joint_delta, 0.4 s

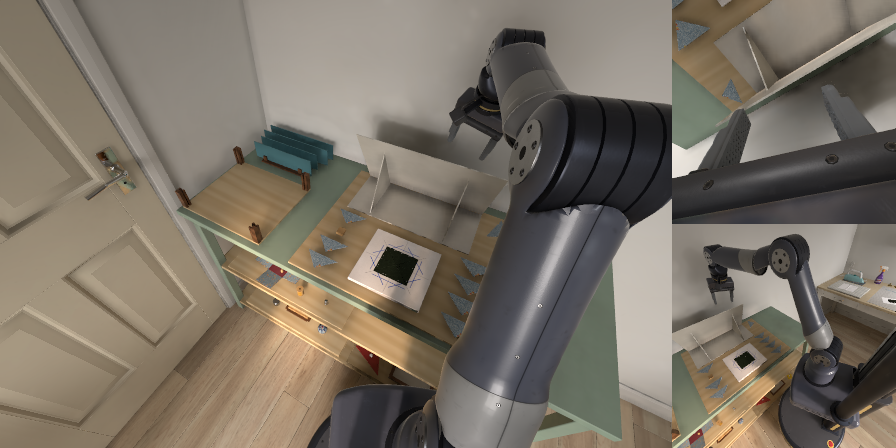R joints 9 35 55 0 73 -152, 637 -89 356, 28 -4 -96, 58 80 14, 73. Torso joints 528. Base. Head 5 49. Camera 20 161 752, 66 6 -75, 9 -100 0

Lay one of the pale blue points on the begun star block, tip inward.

R524413724504411705483 B500500500 E500500
